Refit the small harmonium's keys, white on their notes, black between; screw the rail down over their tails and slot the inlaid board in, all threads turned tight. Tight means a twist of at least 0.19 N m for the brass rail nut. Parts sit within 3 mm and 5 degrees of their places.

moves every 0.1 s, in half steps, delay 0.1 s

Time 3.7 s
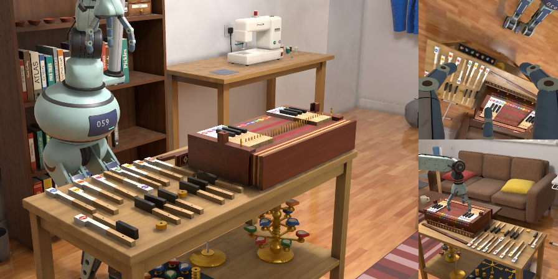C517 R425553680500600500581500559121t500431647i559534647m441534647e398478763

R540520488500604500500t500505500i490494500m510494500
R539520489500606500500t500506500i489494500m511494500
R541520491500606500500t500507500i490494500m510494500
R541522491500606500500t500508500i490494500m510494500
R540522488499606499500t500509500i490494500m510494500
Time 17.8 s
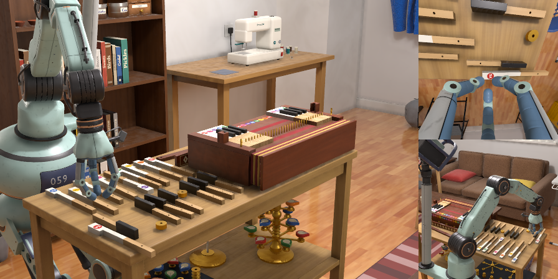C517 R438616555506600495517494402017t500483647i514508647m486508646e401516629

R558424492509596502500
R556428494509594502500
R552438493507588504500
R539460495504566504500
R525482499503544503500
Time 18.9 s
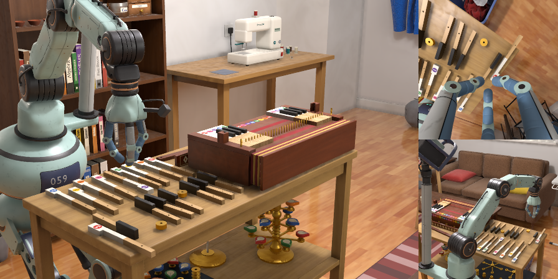C517 R453598553500600500434500425017t500483647i514508647m486508646e408523626

B499487501
B499479502
B499476502
B499478502
B499485501
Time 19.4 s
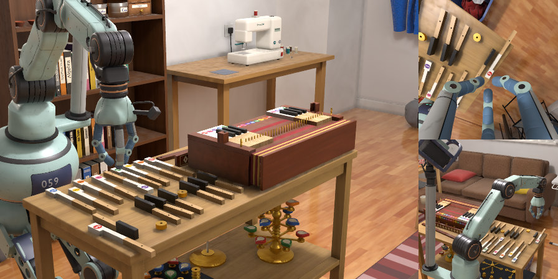C517 R447598547500600500434500425017t500483647i514508647m486508646e403523621

hold
hold
hold
hold
hold
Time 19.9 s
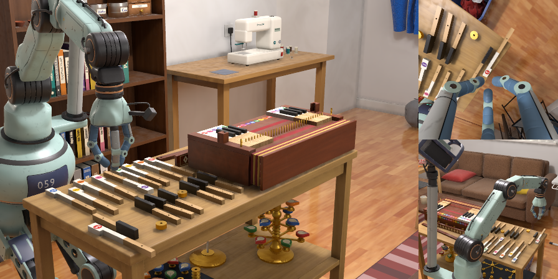C517 R446598546500600500434500425017t500483647i514508647m486508646e400523618

hold
hold
R503486497t500494500i505503500m495503500
R505482491
R513522479
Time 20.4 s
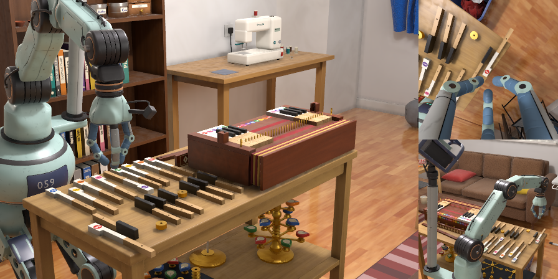C517 R446596545500600500434500425023t500480647i516510646m483509646e400523618

R521574465
R529604456
R529610456
R526606459
R522598463
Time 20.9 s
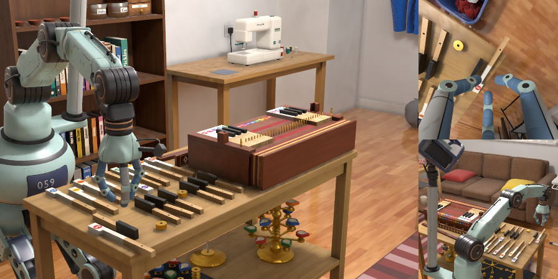C517 R452618535499600500434500425029t500477647i519511647m481511646e405540608

R517578475
R509552487
R504524496
hold
R500500500
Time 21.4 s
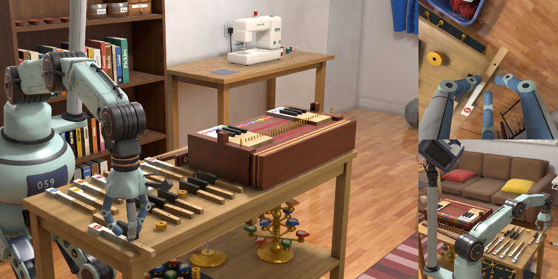C517 R455633530500600500434500425029t500477647i519511647m481511646e409558603

hold
R500502500
R503512497
R507522495501500499500
R507528495
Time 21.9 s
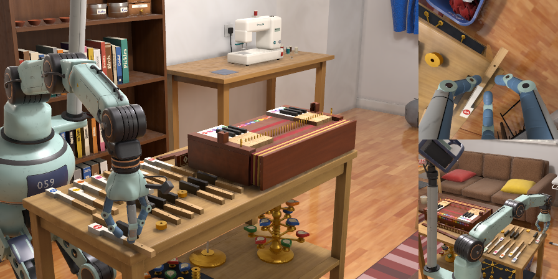C517 R456635530500600500434500425029t500477647i519511647m481511646e409560602

R503528497
R500516500
hold
R500500500
hold
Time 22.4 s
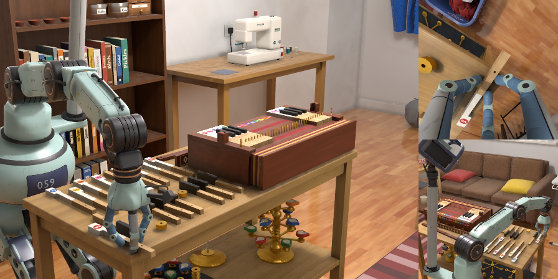C517 R456639530500600500434501425029t500477647i519511647m481511646e409563602

Rt500509500i494497500m506497500
Rt500511500
Ri495497500
Rt500508499i496497500m504497500
Rt500510497i495495498m505495499
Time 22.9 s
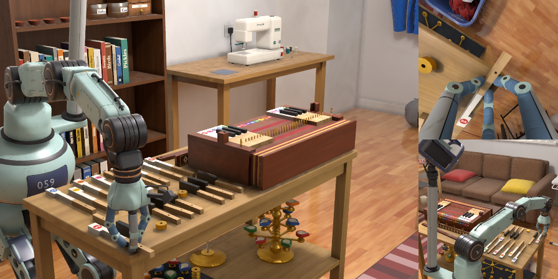C517 R456639530500600500434501425018t500485648i515510648m485510647e409563602

Rt500513495i494492497m507493498
Rt500515493i493490496m507492497
Rt500516492i493488495m507490496
Rt500518490i493487494m506488495
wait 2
R500484500
R500464503
R508440518
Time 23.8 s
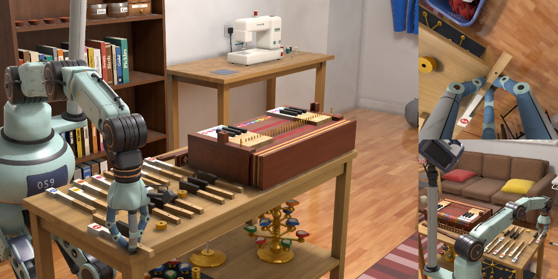C517 R456637530500600500434501425014t500487648i513510647m487509648e409561602

R516426539
R531430568
R542444594
R547460606
R549466611
